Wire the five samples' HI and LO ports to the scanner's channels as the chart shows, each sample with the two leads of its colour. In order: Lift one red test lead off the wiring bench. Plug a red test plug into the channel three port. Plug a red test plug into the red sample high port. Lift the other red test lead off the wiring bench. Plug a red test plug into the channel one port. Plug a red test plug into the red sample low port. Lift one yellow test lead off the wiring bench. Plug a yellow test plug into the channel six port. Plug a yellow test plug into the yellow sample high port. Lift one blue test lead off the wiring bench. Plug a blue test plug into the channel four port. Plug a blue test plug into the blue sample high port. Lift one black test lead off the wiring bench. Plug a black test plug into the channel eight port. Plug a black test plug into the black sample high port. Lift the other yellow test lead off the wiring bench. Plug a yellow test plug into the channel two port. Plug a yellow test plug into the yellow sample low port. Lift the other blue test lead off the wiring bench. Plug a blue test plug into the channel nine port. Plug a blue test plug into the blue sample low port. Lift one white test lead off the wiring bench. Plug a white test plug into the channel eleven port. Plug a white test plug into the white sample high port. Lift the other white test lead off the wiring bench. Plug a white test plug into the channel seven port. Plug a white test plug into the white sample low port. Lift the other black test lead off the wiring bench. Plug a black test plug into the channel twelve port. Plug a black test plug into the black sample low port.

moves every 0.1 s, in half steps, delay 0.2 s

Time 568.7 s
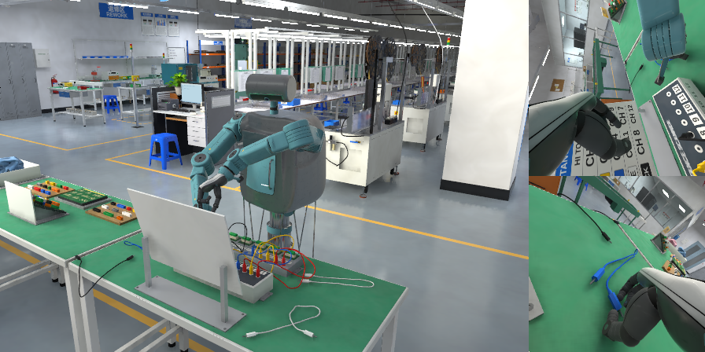C517 R405715662500600500403500525010t518529607i518565608m506544574e425633720 L443648616495582443600500492015t515474624i515433625m506456575e525576607

Rt500505500i500495500
hold
Ri501495500
Ri500499500
Rt500500498i500497498
Rt501507495i502491494m500500497
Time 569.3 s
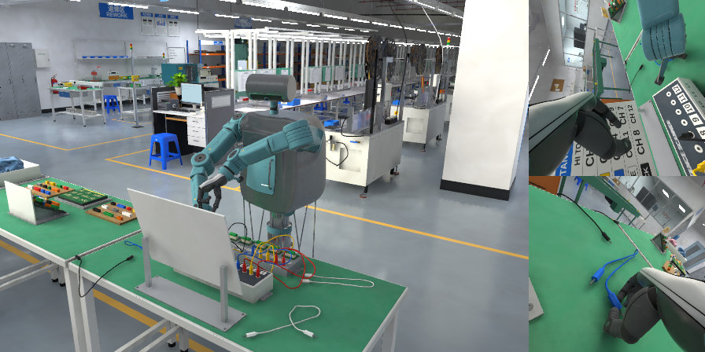C517 R404715662500600500403500525004t518533607i518561608m506543574e425633720 L443648616495582443600500492015t515474624i515433625m506456575e525576607

Rt502514491i503485490
R500498500t502515492i503486492m500500497
R500494500t502515493i502485493m500500497
R500488500m500500497
